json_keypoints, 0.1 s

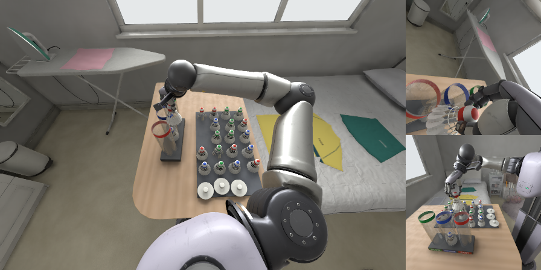R 501 -41 354, 0 0 -100, 94 33 0, 21, tips 13 22 105, 20 55 105, 5 56 105, -9 34 53. Base. Head -21 57. Camera 116 -27 731, 50 -19 -84, -36 -93 0
{"arm": {"points": [501.4, -41.0, 473.7, 481.9, -47.8, 353.7, 520.9, -33.9, 353.7], "thumb": [12.7, 21.5, 104.5], "index": [19.6, 55.0, 104.9], "middle": [5.1, 56.3, 105.1], "ring": [-8.6, 33.9, 53.4]}, "base": [0.0, 0.0, 0.000], "head": [-0.363, 1.003]}

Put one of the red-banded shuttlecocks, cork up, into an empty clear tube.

{"arm": {"points": [494.2, 13.1, 474.1, 477.0, 6.2, 354.1, 511.6, 20.9, 354.2], "thumb": [13.0, 24.3, 104.0], "index": [19.3, 53.8, 104.6], "middle": [5.1, 55.8, 105.4], "ring": [-8.6, 33.9, 53.3]}, "base": [-0.3, -0.2, 0.000]}
